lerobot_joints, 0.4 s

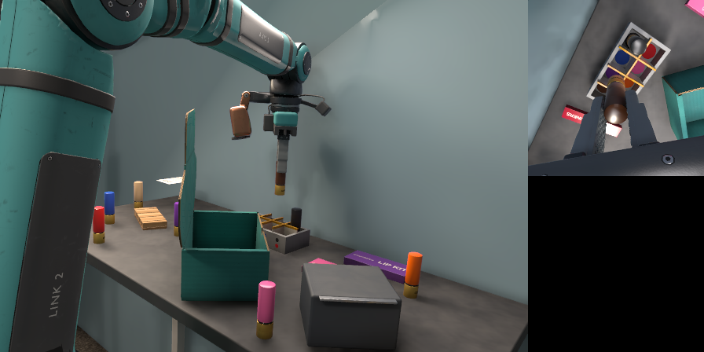R joints -15 7 90 0 82 -117, 711 179 169, 0 0 -100, -74 -67 0, 21. Base. Camera -28 -395 329, 75 63 -19, 65 -76 6
{"j1.pos": -15.4, "j2.pos": 7.5, "j3.pos": 90.1, "j4.pos": -0.1, "j5.pos": 82.3, "j6.pos": -116.9, "grip.pos": 19, "forward.pos": 0.0, "left.pos": 0.0, "turn_left.pos": 0.0}

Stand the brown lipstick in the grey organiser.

{"j1.pos": -19.6, "j2.pos": 9.0, "j3.pos": 89.3, "j4.pos": 0.2, "j5.pos": 81.5, "j6.pos": -112.8, "grip.pos": 15, "forward.pos": 0.0, "left.pos": 0.0, "turn_left.pos": 0.0}
